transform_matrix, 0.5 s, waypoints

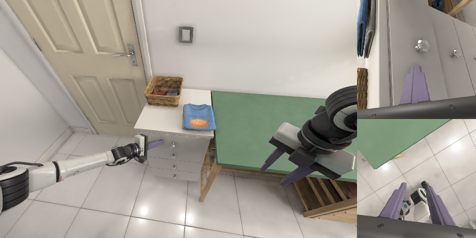R 313 -291 942, 0 0 -100, -74 -68 0, 46. L 594 102 707, 61 -61 -50, -58 8 -81, 0. Base. Head 0 45. Camera 151 0 1340, 71 0 -71, 0 -100 0
right matrix: 0.676 -0.737 -0.004 0.313 -0.737 -0.676 -0.002 -0.291 -0.002 0.005 -1.000 0.942; gripper: 0.046
left matrix: -0.535 -0.580 0.614 0.594 -0.787 0.077 -0.612 0.102 0.308 -0.811 -0.498 0.707; gripper: 0.000
base: 0.000 0.000 0.000
head: 0.001 0.787

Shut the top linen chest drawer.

right matrix: 0.675 -0.737 -0.005 0.314 -0.737 -0.676 -0.002 -0.292 -0.002 0.005 -1.000 0.942
left matrix: -0.532 -0.586 0.611 0.606 -0.788 0.077 -0.611 0.100 0.311 -0.806 -0.503 0.707
head: 0.001 0.786
